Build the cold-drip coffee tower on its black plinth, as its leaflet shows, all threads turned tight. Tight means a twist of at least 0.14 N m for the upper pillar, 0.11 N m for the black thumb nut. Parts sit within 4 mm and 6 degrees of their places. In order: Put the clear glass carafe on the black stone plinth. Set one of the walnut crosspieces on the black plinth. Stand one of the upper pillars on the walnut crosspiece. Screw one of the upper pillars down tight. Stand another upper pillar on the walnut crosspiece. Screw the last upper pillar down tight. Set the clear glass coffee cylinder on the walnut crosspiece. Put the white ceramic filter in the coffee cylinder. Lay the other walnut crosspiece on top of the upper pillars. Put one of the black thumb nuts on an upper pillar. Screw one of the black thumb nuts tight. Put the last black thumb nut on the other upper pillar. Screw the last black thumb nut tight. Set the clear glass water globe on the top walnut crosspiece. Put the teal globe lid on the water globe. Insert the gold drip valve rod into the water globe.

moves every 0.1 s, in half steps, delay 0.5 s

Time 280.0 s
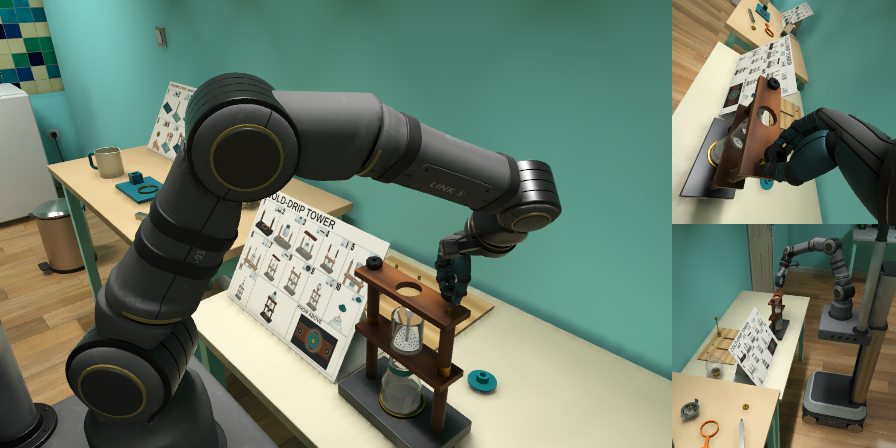C525 R545595397497600499479501598019t513522605i518555606m504554605e484525349

R500514500
R500512500
R500508500
R500506500
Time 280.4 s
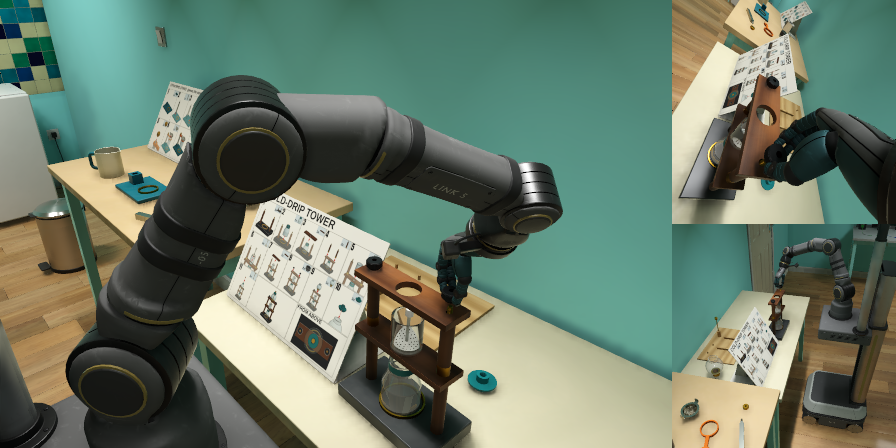C525 R545596397496600498480501598019t513522605i518555606m504554605e486526350

R500508500
R500510500
R502510501
hold
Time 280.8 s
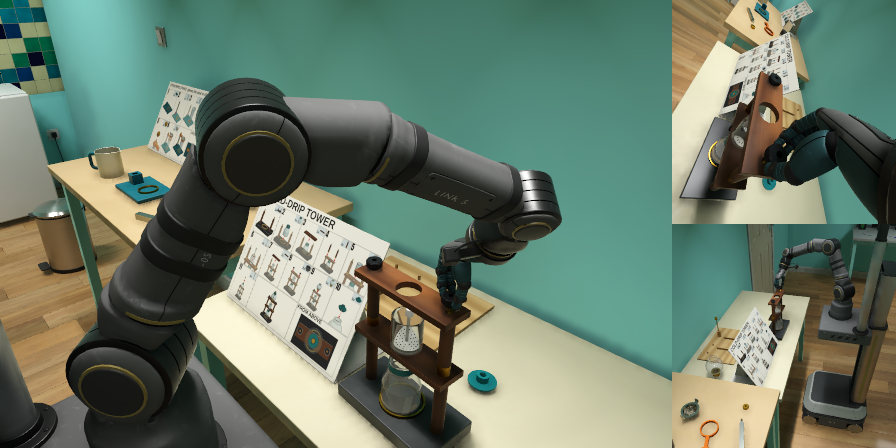C525 R545598398495600498480501598019t513523605i518555606m504554606e486526350

hold
R500502500
hold
hold
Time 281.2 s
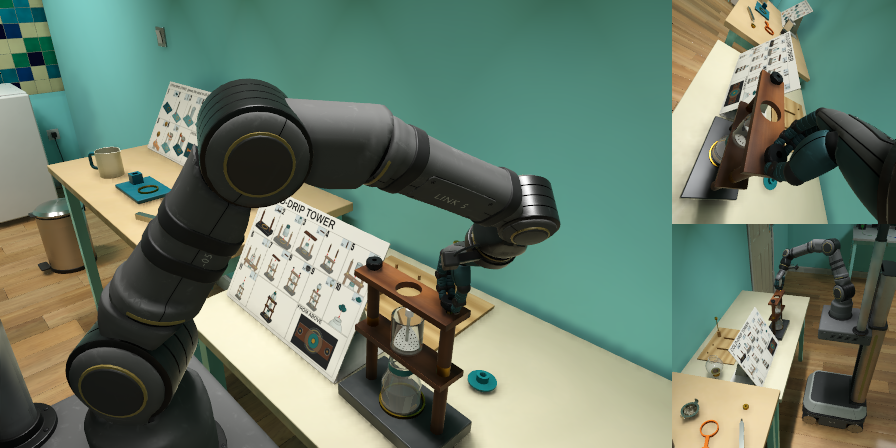C525 R545600398495600498480501598019t513523605i518555606m504554606e487526349

R500502500500548500500
R500502500500596500500
R500502500498636499500
R500502500500646500500
R501502498500632500500
R499502497500610500500
